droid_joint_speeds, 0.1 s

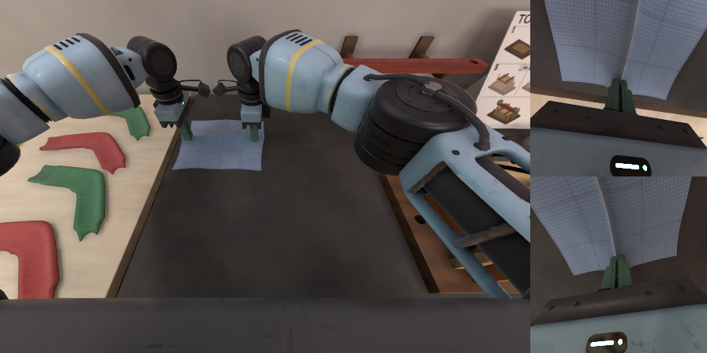R joints 126 -8 -94 40 94 -87 -40, 639 31 30, -1 0 -100, 100 -3 -1, 2. L joints 125 32 -91 70 90 -88 -54, 644 231 29, -1 -1 -100, -100 4 1, 2. Torso joints 268. Base. Head 0 55. Camera 228 0 407, 57 0 -82, 0 -100 0

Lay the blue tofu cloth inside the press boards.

[0.11, 0.02, 0.08, 0.03, 0.02, -0.13, 0.01, 1.00, 0.10, 0.02, 0.06, 0.02, 0.04, -0.14, 0.01, 1.00, 0.000, 0.000, 0.000, 0.00, 0.00, 0.00]
